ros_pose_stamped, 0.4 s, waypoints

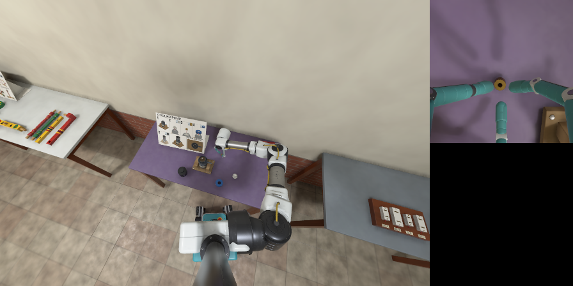R 580 -82 44, 0 1 -100, -67 74 1, 23, tips 0 -19 199, 15 9 199, -15 9 198. Base. Camera 44 -9 1216, 48 -1 -88, -3 -100 0
pose: {position: {x: 0.5796, y: -0.0820, z: 0.0443}, orientation: {x: -0.359, y: 0.933, z: 0.003, w: 0.001}}
gripper: {position: 0.0234}
thumb: {thumb_x: 0.0000, thumb_y: -0.0186, thumb_z: 0.1991}
index: {index_x: 0.0154, index_y: 0.0092, index_z: 0.1987}
middle: {middle_x: -0.0153, middle_y: 0.0088, middle_z: 0.1985}
base: {forward: 0.0000, left: 0.0000, turn_left: 0.000}

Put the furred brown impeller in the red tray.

pose: {position: {x: 0.5390, y: -0.0095, z: 0.1709}, orientation: {x: -0.152, y: 0.988, z: 0.001, w: -0.002}}
gripper: {position: 0.0271}
thumb: {thumb_x: 0.0000, thumb_y: -0.0201, thumb_z: 0.1999}
index: {index_x: 0.0172, index_y: 0.0099, index_z: 0.1997}
middle: {middle_x: -0.0172, middle_y: 0.0097, middle_z: 0.1995}
base: {forward: 0.0001, left: 0.0001, turn_left: 0.000}
